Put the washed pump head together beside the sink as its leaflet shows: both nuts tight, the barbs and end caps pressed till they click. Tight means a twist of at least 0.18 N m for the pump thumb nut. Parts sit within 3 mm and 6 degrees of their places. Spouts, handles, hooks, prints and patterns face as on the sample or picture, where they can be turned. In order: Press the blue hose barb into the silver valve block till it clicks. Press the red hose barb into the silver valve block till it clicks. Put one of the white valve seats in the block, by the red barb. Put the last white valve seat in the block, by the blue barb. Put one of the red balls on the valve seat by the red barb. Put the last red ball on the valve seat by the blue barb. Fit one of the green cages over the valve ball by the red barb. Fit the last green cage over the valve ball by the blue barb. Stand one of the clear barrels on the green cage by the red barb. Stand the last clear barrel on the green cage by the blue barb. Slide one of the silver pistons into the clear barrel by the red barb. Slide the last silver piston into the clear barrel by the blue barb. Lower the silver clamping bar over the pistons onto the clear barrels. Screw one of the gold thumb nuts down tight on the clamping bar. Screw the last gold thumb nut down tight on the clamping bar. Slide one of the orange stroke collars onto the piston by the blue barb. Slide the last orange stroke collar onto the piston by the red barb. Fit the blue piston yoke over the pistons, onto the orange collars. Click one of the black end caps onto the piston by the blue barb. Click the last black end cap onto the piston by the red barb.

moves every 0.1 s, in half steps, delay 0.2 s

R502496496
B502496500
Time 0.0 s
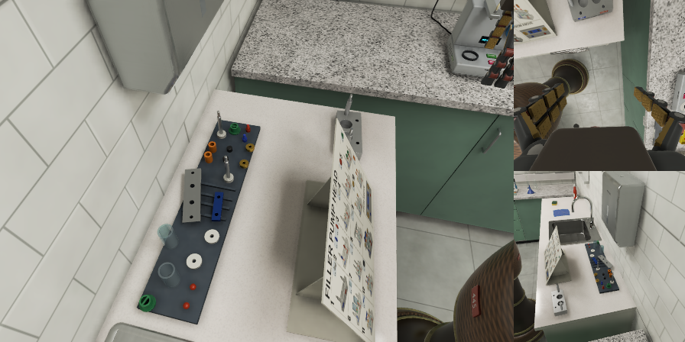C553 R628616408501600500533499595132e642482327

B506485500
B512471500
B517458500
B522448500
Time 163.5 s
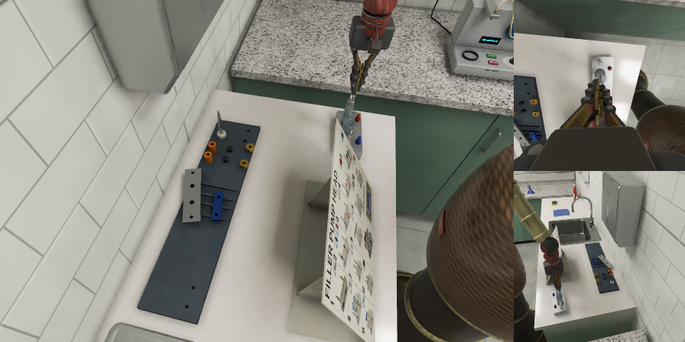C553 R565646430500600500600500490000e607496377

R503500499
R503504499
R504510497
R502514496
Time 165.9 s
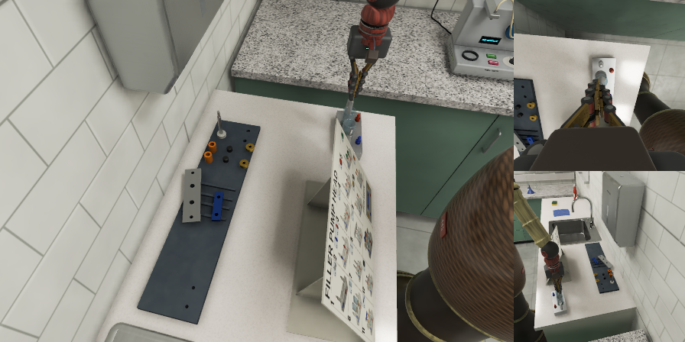C553 R564652430500600501600500490000e605500380

R506488496
hold
R505492494
hold
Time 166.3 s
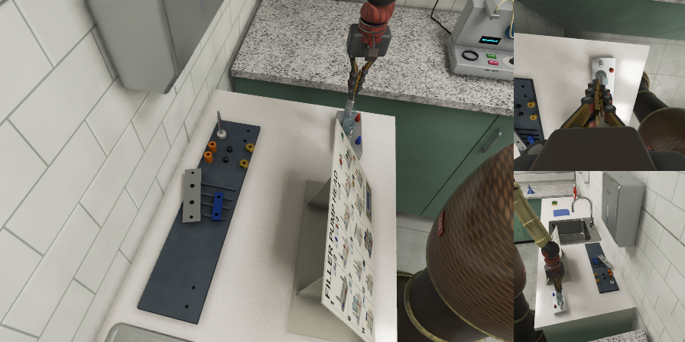C553 R564651430500600500600500490000e606499379

hold
R486496497504500500522
R471492495509496500500
R454490493514488498500
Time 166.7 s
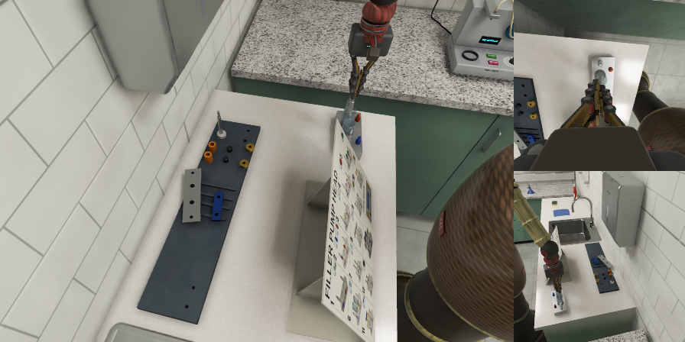C553 R565651430500600500600500490000e606499379

R445492490516478499500
R440496490516472499500
R442496491515470501500
R443496494517470502500
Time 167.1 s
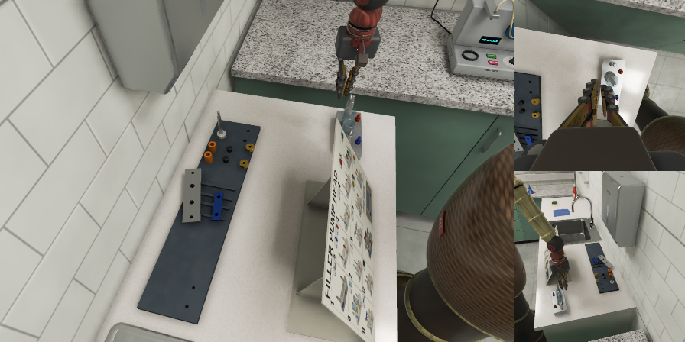C553 R553650429500599511600500503014e600499374

R445496495516470504500
R444498492516470504500
R444498492516470504500
R440498490512468504500
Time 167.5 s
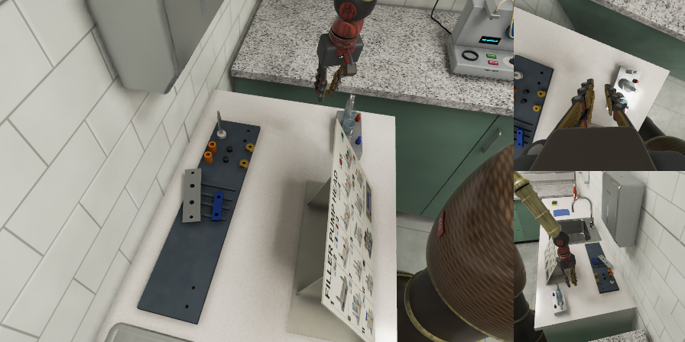C553 R543650428496598520598500521022e597500371

R437498491507466504500
R435498492503464504500
R435498492501464503500
R433498491501464503500
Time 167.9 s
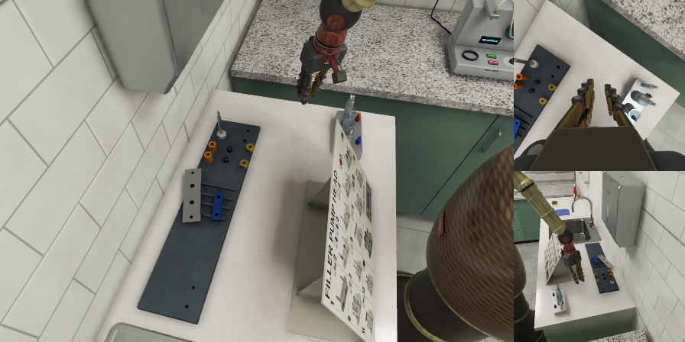C553 R530650426489596525590500543022e592502369

R432498488501464503500
R432498488501464503500
R434498489499464502500
R434500489499464502500
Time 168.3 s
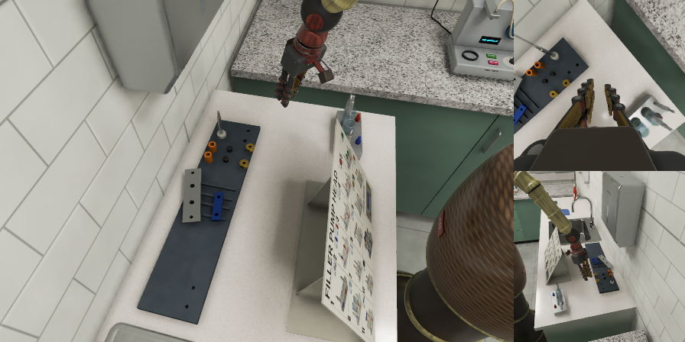C553 R516650424482596522577500564022e587504369

R431500490501464503500
R433498491501464503500
R434500489502464501500
R434500489501464503500
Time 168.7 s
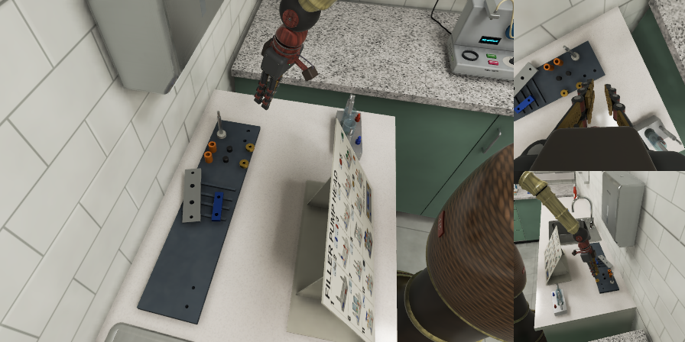C553 R502651423477596517559500581022e581508371

R434502489501466503500
R439504492499470502500
R444508492500478500500
R461512494500488500500
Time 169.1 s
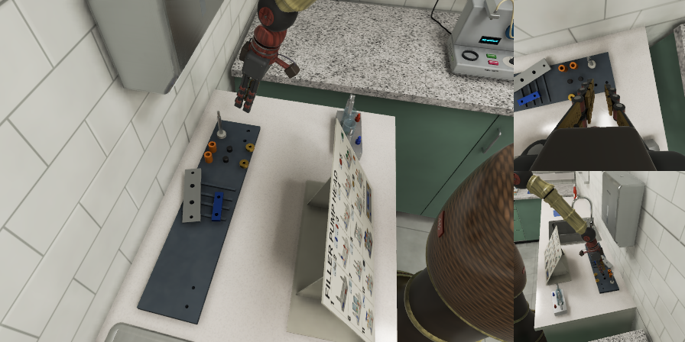C553 R489652421473596511538500593022e575514372

R479512496501496498500
R494504499
R501498498500500500500
hold
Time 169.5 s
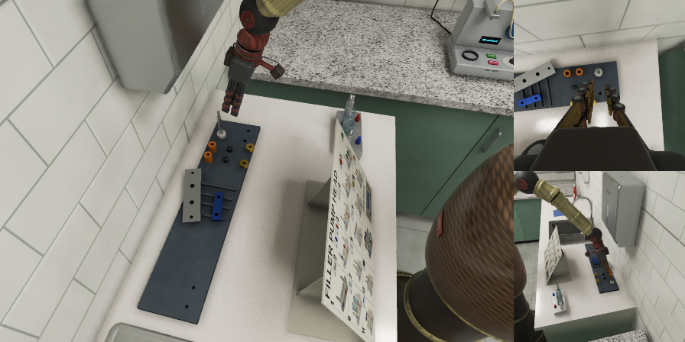C553 R481655420474596509530499595022e570520373

hold
hold
hold
R495508497
R487520496501498503500
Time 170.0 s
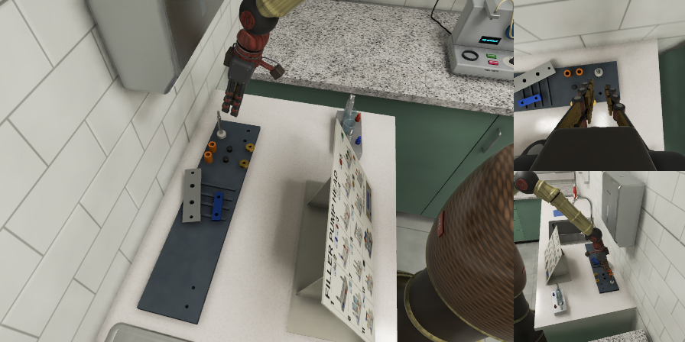C553 R481655420474596509530499595022e570520373

R471538504502494505500
R461546516502494505500
R456544520500494500500
R461534516497494496500
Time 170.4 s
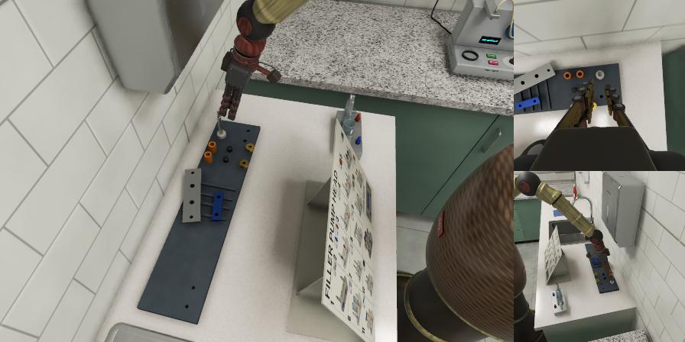C553 R478659420472596509529499596022e567524374

R476524508499496497500
R493518501
R502508496
hold
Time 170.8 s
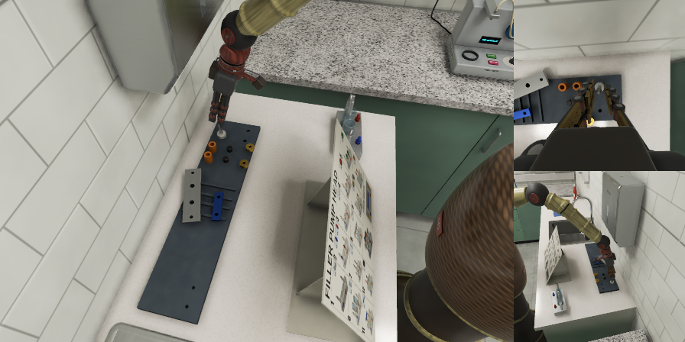C553 R470667424473596507525500597022e561535377

R504496497500500500500
R503496499500500500478
hold
hold
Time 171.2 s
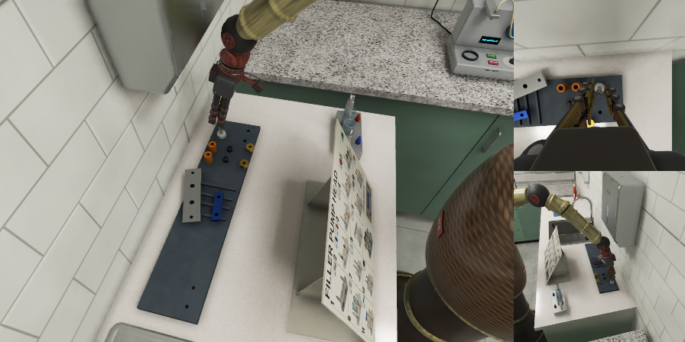C553 R470669423473596507525500597022e561536377

hold
hold
hold
hold
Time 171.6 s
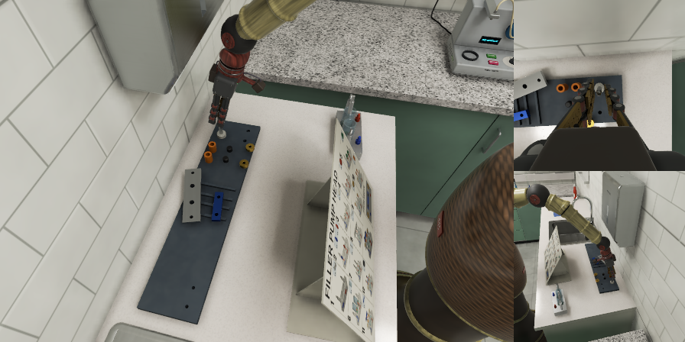C553 R470669423473596507525500597019e561536377

hold
hold
hold
hold
